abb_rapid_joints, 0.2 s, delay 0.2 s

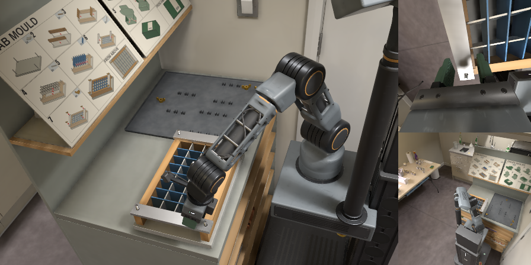R joints -60 22 97 -18 53 68, 347 403 112, 29 1 -96, 3 -100 -1, 48. Torso joints 439. Base. Camera 18 934 968, 34 -66 -67, -92 -37 -10
MoveAbsJ [-59.9,21.5,96.9,-17.9,53.4,68.0], vmax, fine, tool0;
g_MoveTo 47.6;
Set_torso [438.7];
Set_base [0.0,0.0,0.0];

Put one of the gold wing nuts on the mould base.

MoveAbsJ [-53.9,9.2,103.9,-12.9,58.3,74.4], vmax, fine, tool0;
g_MoveTo 26.5;
